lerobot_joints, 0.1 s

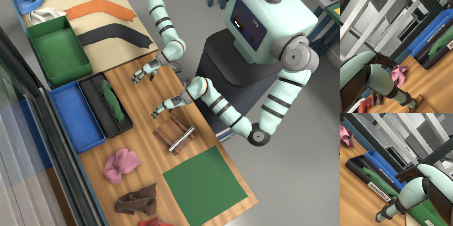R joints 61 44 -80 116 29 -98 127, 502 -97 923, 43 0 -91, 91 0 43, 80, tips 13 -7 104, 18 85 106, 3 85 105. L joints 44 37 -61 115 21 -96 108, 503 84 923, 43 -1 -90, -90 1 -43, 80, tips 12 7 104, 18 -86 105, 3 -86 106. Torso joints 292. Base. Camera 772 450 1938, -27 -31 -91, -87 49 8
{"right_j1.pos": 60.6, "right_j2.pos": 44.3, "right_j3.pos": -79.8, "right_j4.pos": 116.2, "right_j5.pos": 28.8, "right_j6.pos": -98.4, "right_j7.pos": 126.9, "right_grip.pos": 99, "right_thumb_x.pos": 12.6, "right_thumb_y.pos": -7.0, "right_thumb_z.pos": 104.3, "right_index_x.pos": 17.9, "right_index_y.pos": 85.1, "right_index_z.pos": 105.6, "right_middle_x.pos": 3.1, "right_middle_y.pos": 85.3, "right_middle_z.pos": 105.2, "left_j1.pos": 44.4, "left_j2.pos": 37.3, "left_j3.pos": -61.2, "left_j4.pos": 115.0, "left_j5.pos": 21.0, "left_j6.pos": -95.9, "left_j7.pos": 107.8, "left_grip.pos": 99, "left_thumb_x.pos": 12.5, "left_thumb_y.pos": 6.7, "left_thumb_z.pos": 104.4, "left_index_x.pos": 18.0, "left_index_y.pos": -85.7, "left_index_z.pos": 105.4, "left_middle_x.pos": 3.5, "left_middle_y.pos": -85.9, "left_middle_z.pos": 105.7, "t1.pos": 292.1, "forward.pos": 0.0, "left.pos": 0.0, "turn_left.pos": 0.0}

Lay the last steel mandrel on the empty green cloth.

{"right_j1.pos": 60.6, "right_j2.pos": 44.2, "right_j3.pos": -79.8, "right_j4.pos": 116.2, "right_j5.pos": 28.9, "right_j6.pos": -98.6, "right_j7.pos": 126.9, "right_grip.pos": 99, "right_thumb_x.pos": 12.8, "right_thumb_y.pos": -6.3, "right_thumb_z.pos": 104.7, "right_index_x.pos": 17.8, "right_index_y.pos": 84.9, "right_index_z.pos": 105.7, "right_middle_x.pos": 3.2, "right_middle_y.pos": 85.0, "right_middle_z.pos": 105.2, "left_j1.pos": 44.3, "left_j2.pos": 37.4, "left_j3.pos": -61.2, "left_j4.pos": 115.1, "left_j5.pos": 20.9, "left_j6.pos": -95.8, "left_j7.pos": 107.8, "left_grip.pos": 99, "left_thumb_x.pos": 12.6, "left_thumb_y.pos": 6.0, "left_thumb_z.pos": 104.6, "left_index_x.pos": 17.9, "left_index_y.pos": -85.6, "left_index_z.pos": 105.5, "left_middle_x.pos": 3.5, "left_middle_y.pos": -86.1, "left_middle_z.pos": 105.7, "t1.pos": 292.1, "forward.pos": -10.9, "left.pos": 52.0, "turn_left.pos": 0.0}
